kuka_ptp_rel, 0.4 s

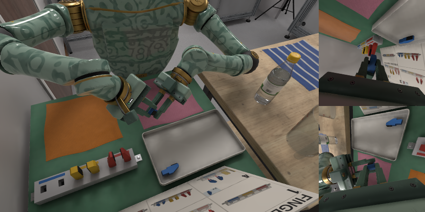R joints 119 31 -97 92 149 -75 46, 526 -23 164, -9 58 -81, 45 -70 -55, 20. L joints 77 36 -62 125 70 -68 -133, 519 -9 137, 49 -71 -50, 83 56 1, 21. Torso joints 221. Base. Camera 835 -77 595, -59 16 -80, 21 98 4

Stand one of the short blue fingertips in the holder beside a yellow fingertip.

R: PTP_REL {A1 -0.03, A2 0.17, A3 -0.01, A4 0.25, A5 -0.11, A6 0.10, A7 0.02}
R: GRIP(0.1)
L: PTP_REL {A1 0.10, A2 -0.03, A3 -0.04, A4 0.10, A5 0.10, A6 -0.19, A7 0.18}
L: GRIP(43.8)
